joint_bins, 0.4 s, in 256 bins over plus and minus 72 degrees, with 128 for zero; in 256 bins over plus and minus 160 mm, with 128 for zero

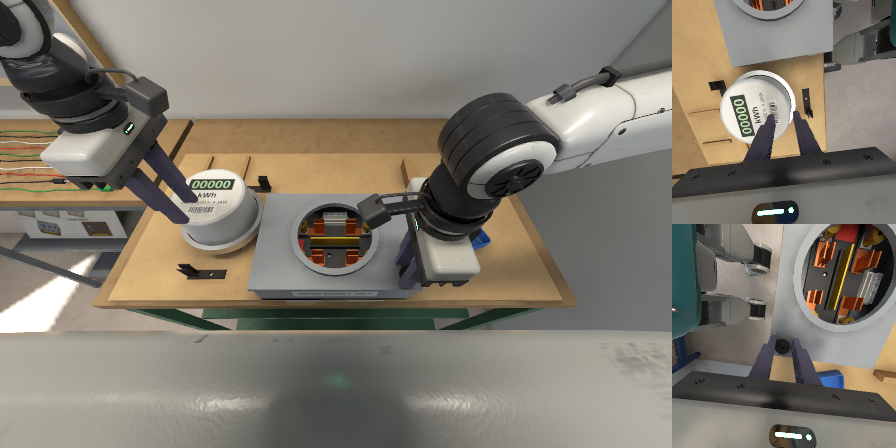R joints 107 38 -102 137 98 -79 6, 280 -120 101, 0 0 -100, 100 1 0, 30. L joints 109 63 -96 122 103 -95 -32, 373 263 165, 1 0 -100, -100 1 -1, 34. Torso joints 339. Base. Head 0 57. Camera 139 -1 475, 54 0 -84, 0 -100 0

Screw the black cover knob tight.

130 138 126 136 127 128 125 59 128 128 128 128 128 128 129 67 128 128 128 128 128 128
